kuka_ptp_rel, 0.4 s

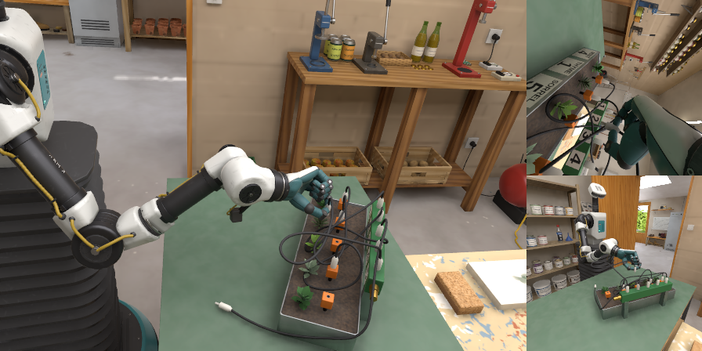R joints 28 17 101 26 -54 -78, 658 -331 174, 79 -45 -42, 52 86 4, 1, tips 19 35 106, 19 57 107, 7 45 62, -10 43 56, -22 42 51. Torso joints 349. Base. Camera 282 -960 701, 27 80 -54, 96 -26 9

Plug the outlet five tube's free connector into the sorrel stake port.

PTP_REL {A1 -1.76, A2 -1.05, A3 -4.56, A4 1.17, A5 7.91, A6 -6.70}
GRIP(0.0)
SET_thumb({thumb_x 0.0, thumb_y 3.3, thumb_z -1.1})
SET_index({index_x 1.1, index_y -2.2, index_z -2.0})
SET_ring({ring_x 0.4, ring_y 1.5, ring_z -0.6})
